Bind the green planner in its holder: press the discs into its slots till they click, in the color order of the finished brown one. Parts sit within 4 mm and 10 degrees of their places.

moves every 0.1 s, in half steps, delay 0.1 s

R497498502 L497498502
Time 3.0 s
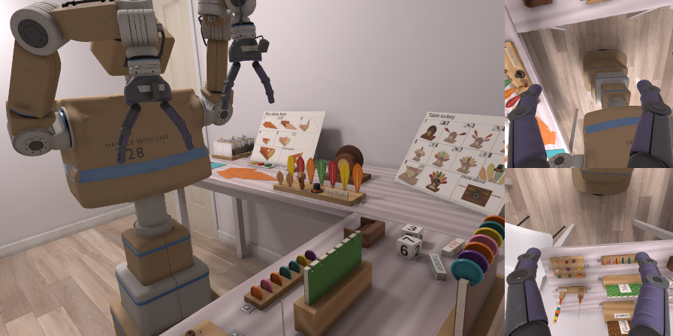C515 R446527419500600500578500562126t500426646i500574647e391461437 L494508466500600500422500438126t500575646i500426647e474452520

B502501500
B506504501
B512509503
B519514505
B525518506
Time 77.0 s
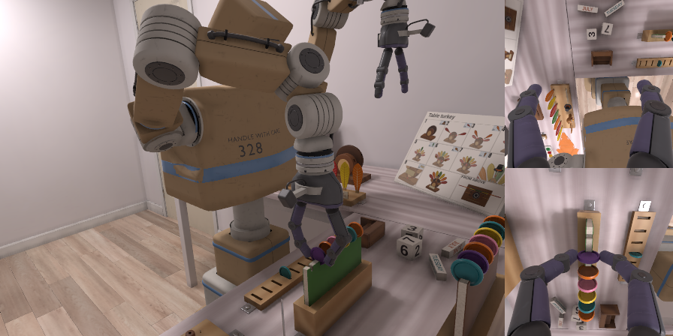C515 R520571380500600500430500571028t500478646i500522646e468483380 L582508458500600500429500429126t500575646i500426647e556452509

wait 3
R498498501t500503499i500496499
Rt500499500i500499500
R498482504t500498500i500502500
R494462509t500496500i500504500
R483442528t500496500i500505500
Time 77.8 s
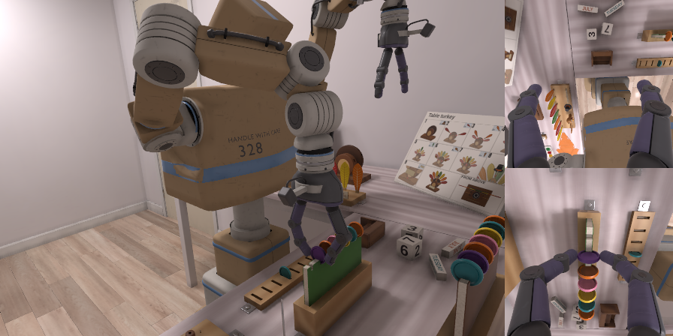C515 R520569380500600500430500571030t500476646i500523647e468482380 L582508458500600500429500429126t500575646i500426647e556452509

R471440553500498500500i500504500e472456519
R462464573e473460518
R460498587e483482507
R464532587e501506494
R470554580
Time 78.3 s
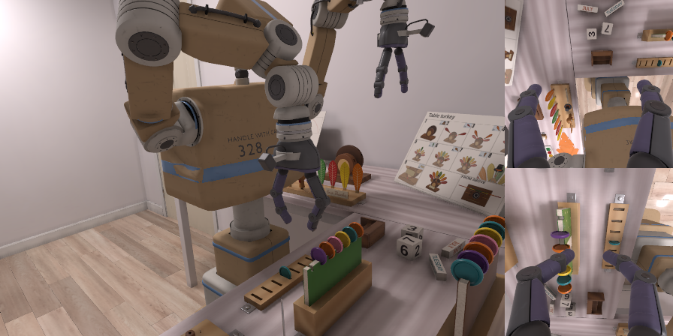C515 R513560394500600499429501571038t500472646i500527647e461473384 L582508458500600500429500429126t500575646i500426647e556452509

R478572568
R480584557
R486592541
R492596527
R496586515
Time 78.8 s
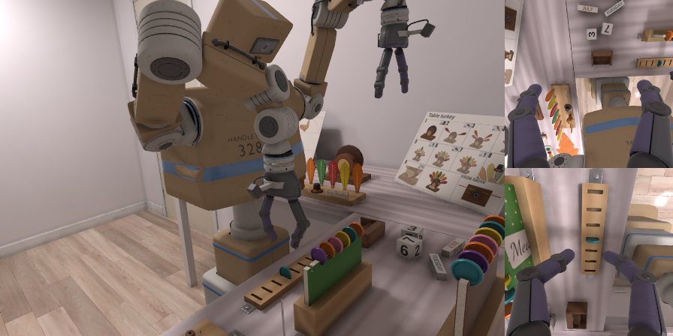C515 R507579409500600499429500571039t500472646i500527647e470483381 L582508458500600500429500429126t500575646i500426647e556452509

R498572508
R498548504
R497530502
R498512501
hold
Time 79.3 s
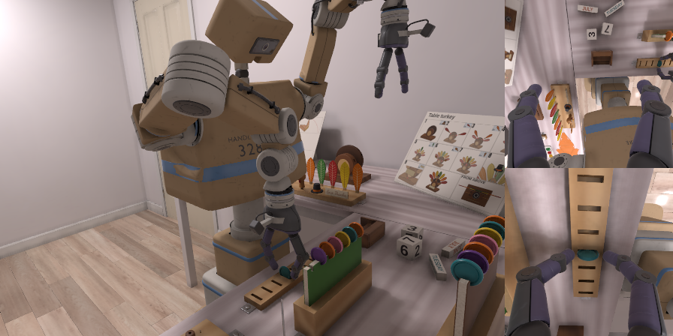C515 R507596411500600500429500571039t500472646i500527647e477496379 L582508458500600500429500429126t500575646i500426647e556452509

hold
hold
R499496503t500505500i500495500
R502496503
Rt500505500i500495500
Rt500505500i500495500
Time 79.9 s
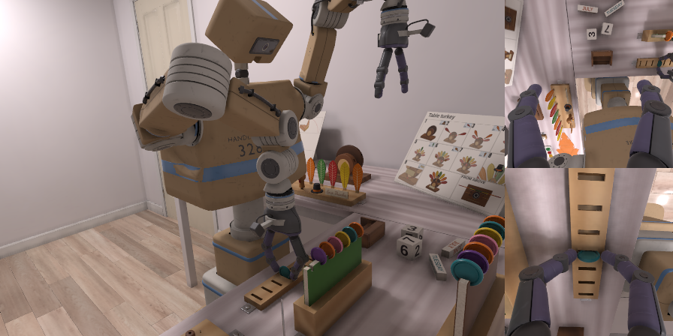C515 R507596411500600500429500571031t500476646i500524647e477496379 L582508458500600500429500429126t500575646i500426647e556452509

Rt500501500i500495500
Rt500503499i500496499
Rt500506498i500492497
R499496503
R499480503t500507498i500491497
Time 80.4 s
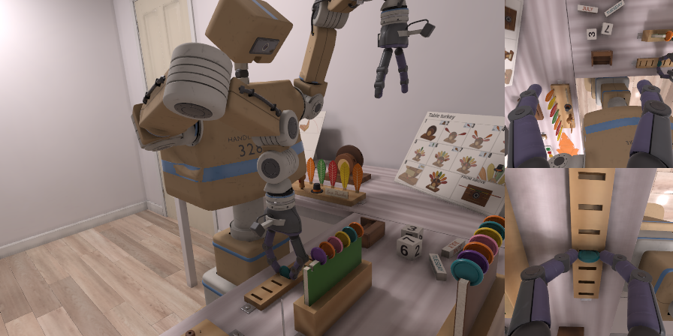C515 R507596411500600500429500571028t500478646i500522646e477496379 L582508458500600500429500429126t500575646i500426647e556452509

R498460501t500507498
R497432499i500492498
R495412496
R496402486
R493406476
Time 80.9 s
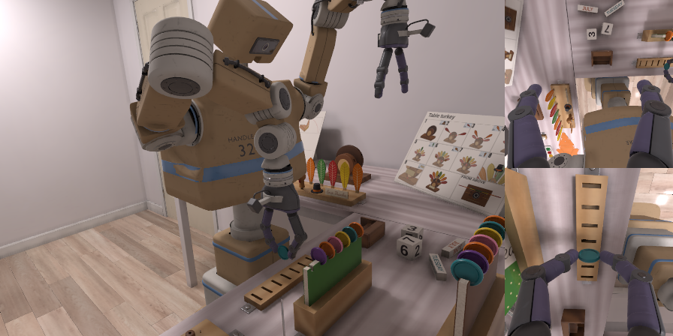C515 R507582410501600500429501571027t500478646i500522646e472487380 L582508458500600500429500429126t500575646i500426647e556452509

R493414457
R494428441e443466502
R502446424e458478502
R513460415
R523478412
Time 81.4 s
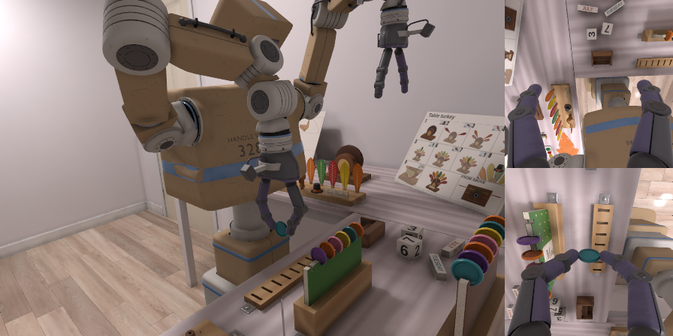C515 R506563396500600500429500571027t500478646i500522646e457477380 L582508458500600500429500429126t500575646i500426647e556452509

R531490414
R535504426
R534514446
R525518469
R516516484
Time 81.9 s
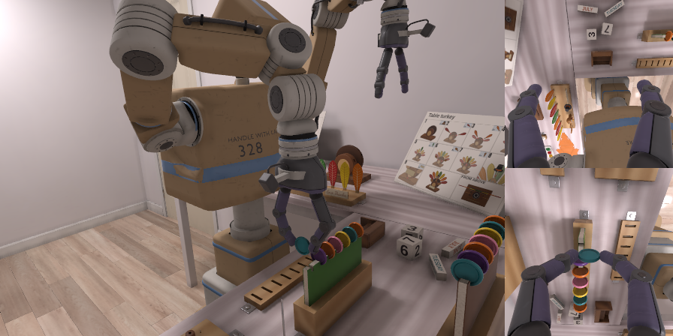C515 R514564377500600501429499571027t500478646i500522646e461479380 L582508458500600500429500429126t500575646i500426647e556452509

R506508498
R501502502
hold
hold
R498500501504502495500
R498502501507502493500
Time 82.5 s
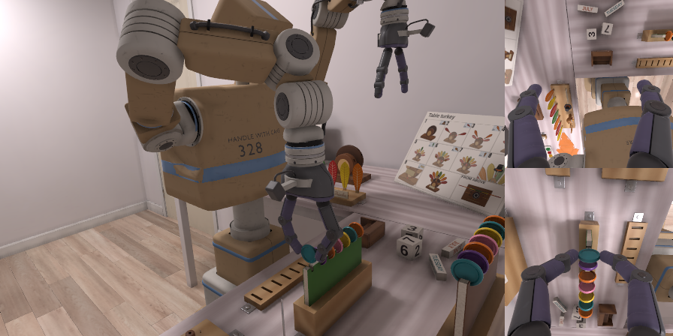C515 R516566375500600500429500571027t500478646i500522646e463480379 L582508458500600500429500429126t500575646i500426647e556452509

R497504499506500494500
R498504501
R499508503
R501512504
R499510503
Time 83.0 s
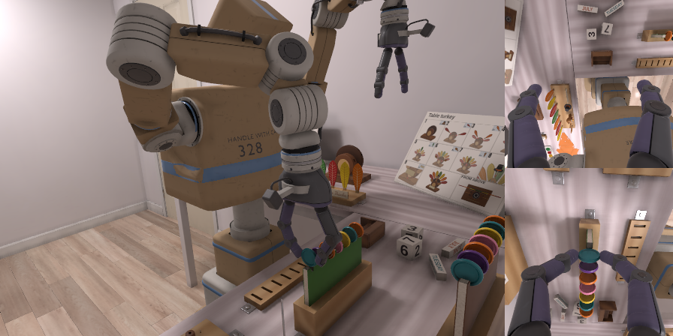C515 R516568375504600503430500571027t500478646i500522646e460482377 L582508458500600500429500429126t500575646i500426647e556452509

R499508503
hold
hold
hold
Rt500505498i500493498
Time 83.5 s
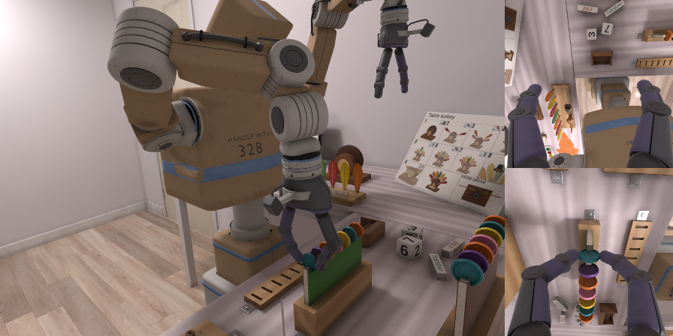C515 R516570375504600503430500571027t500478646i500522646e461484377 L582508458500600500429500429126t500575646i500426647e556452509

Rt500502500i500498500
Rt500499500i500501500
Rt500497500i500503500
Rt500495500i500505500
Rt500488500i500511500
Rt500491500i500508500
hold
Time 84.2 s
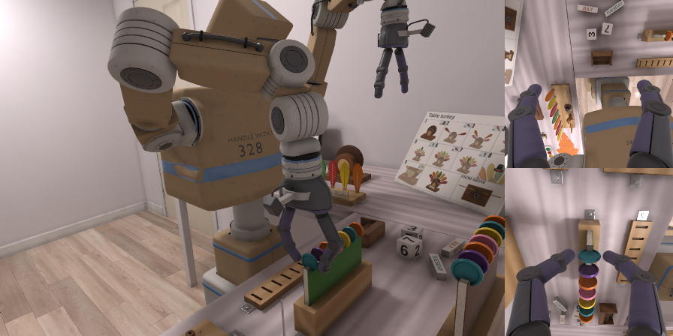C515 R516570375504600503430500571043t500470646i500529647e461484377 L582508458500600500429500429126t500575646i500426647e556452509

Rt500499500
hold
R499500503
R497520502498500501500
R497544502498500504500
R498566501496500505500e528530496
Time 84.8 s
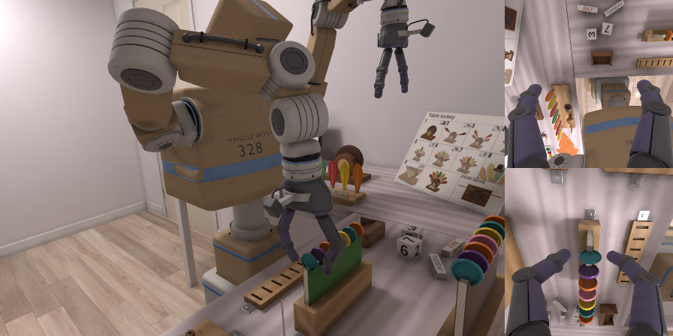C515 R516571375503600503430500571049t500467646i500532647e461485376 L582508458500600500429500429126t500575646i500426647e556452509

R498576501493500504500
R499566503
R498552504
R497536502
R497528502500500500500
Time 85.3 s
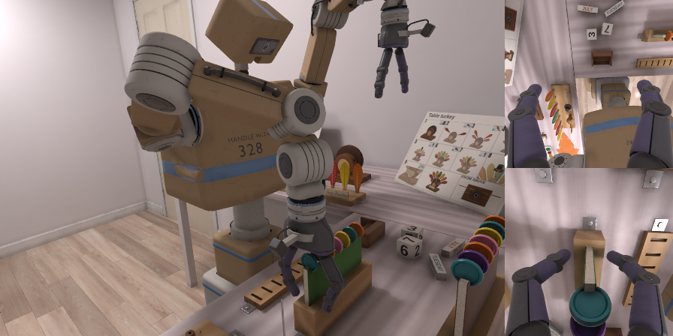C515 R515588375500600500429500571049t500467646i500532647e466493375 L582508458500600500429500429126t500575646i500426647e556452509

R497518502
R495520503
R494522502
R496518501
R497496502
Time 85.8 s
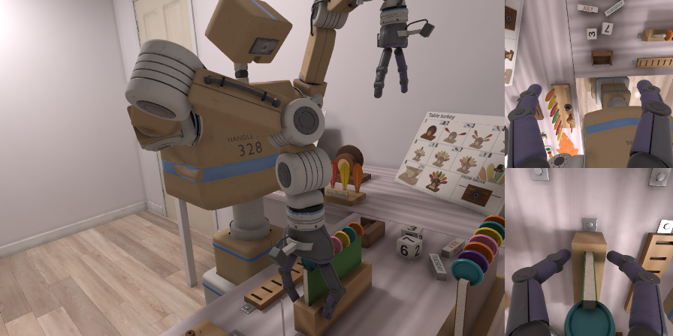C515 R515591375501600500430501571049t500467646i500532647e467495374 L582508459500600500429500429126t500575646i500426647e556452508

R499466503
R502430503
R502402506
R498408508
R500430507
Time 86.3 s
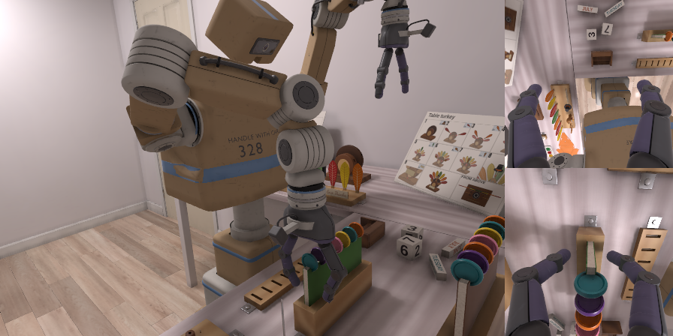C515 R516580375501600500430500571049t500467646i500533647e465488376 L582508458500600500429500429126t500575646i500426647e555452509

R501462504
hold
hold
hold
Rt500505500i500495500
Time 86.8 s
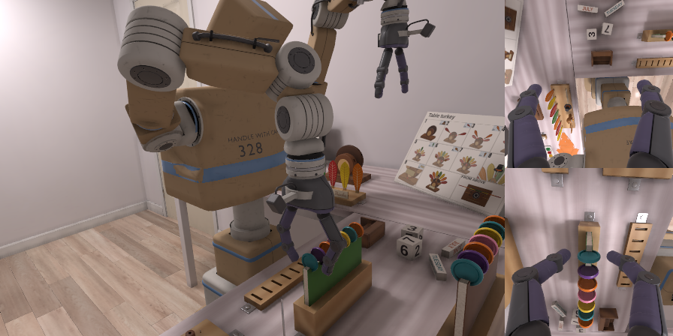C515 R516570375500600500429500571049t500467646i500533647e464483378 L582508458500600500429500429126t500575646i500426647e556452509

hold
Rt500505500i500495500
Rt500506500i500495500
Rt500506500i500495500
Rt500506500i500495500
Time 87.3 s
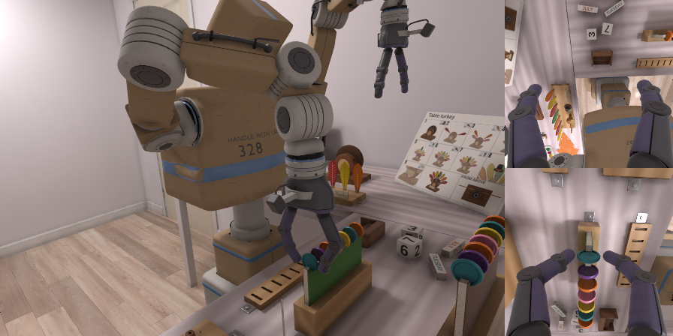C515 R516570375500600500429500571036t500474646i500527647e464483378 L582508458500600500429500429126t500575646i500426647e556452509

Rt500506500i500495500
Rt500506500i500495500
Rt500502499i500497499
Rt500505498i500492497
Ri500490497
R499494503t500507498
R498490501e504492507
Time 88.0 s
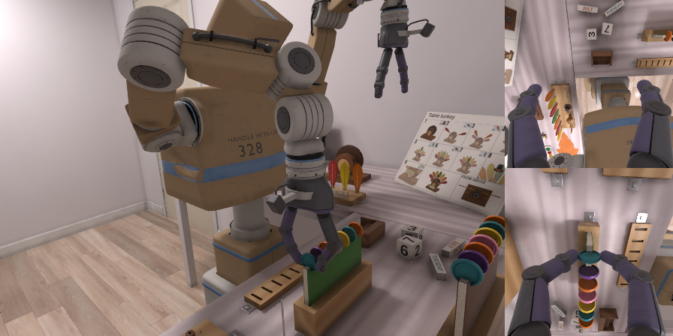C515 R516571375500600500429500571028t500479646i500523647e464483378 L582508458500600500429500429126t500575646i500426647e556452509

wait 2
R499496503
hold
Rt500505499i500493498
R498498501t500502499i500498499
Rt500499500i500501500
R498484504t500497500i500503500
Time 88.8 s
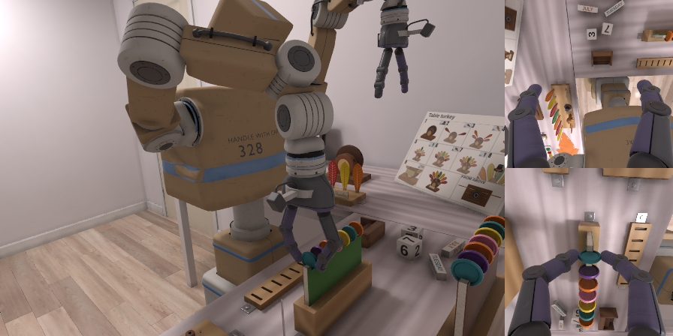C515 R516570375500600500429500571029t500479646i500524647e464482379 L582508458500600500429500429126t500575646i500426647e555452509

R498460504t500495500i500505500
R494432506t500483500i500516500
R492412510t500482500i500516500
R488402515e489440541
R485402520e486436548
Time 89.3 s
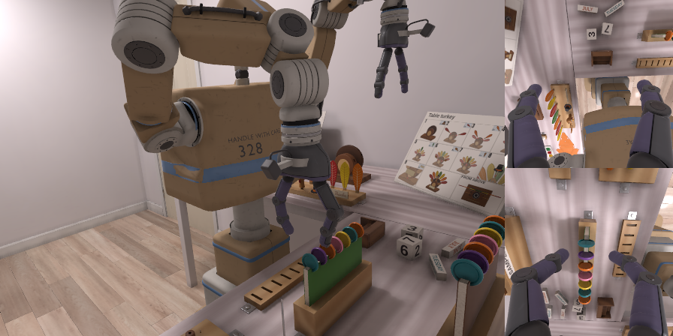C515 R515556376501600500429500571060t500462647i500538647e461476382 L582508458500600500429500429126t500575646i500426647e555452509

R479410526i500502500e480438549
R474426529e477452542
R475446527
R480464521
R489480512
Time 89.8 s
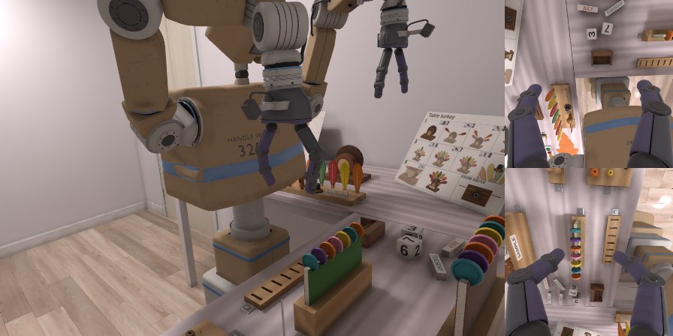C515 R509537382501600500430501571067t500458646i500541647e454462392 L582508458500600500429500429126t500575646i500426647e556452509

hold
hold
hold
hold
hold
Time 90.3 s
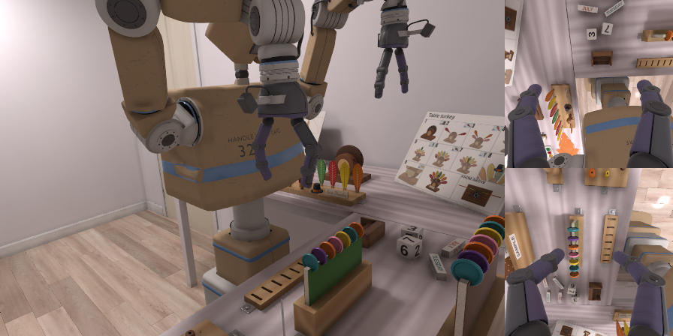C515 R508535383500600500430500571067t500458646i500541647e453461393 L582508458500600500429500429126t500575646i500426647e556452509

hold
hold
hold
hold
hold
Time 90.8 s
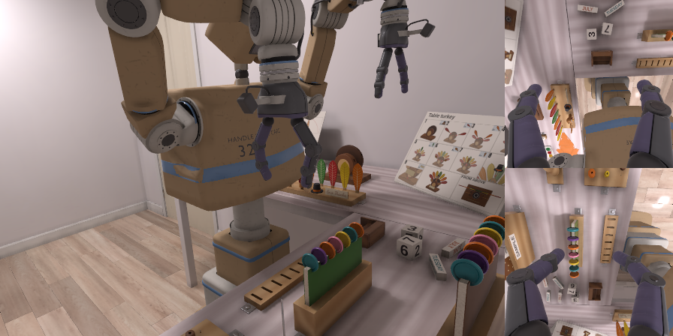C515 R508535383500600500429500571067t500458646i500541647e453461393 L582508458500600500429500429126t500575646i500426647e556452509

done
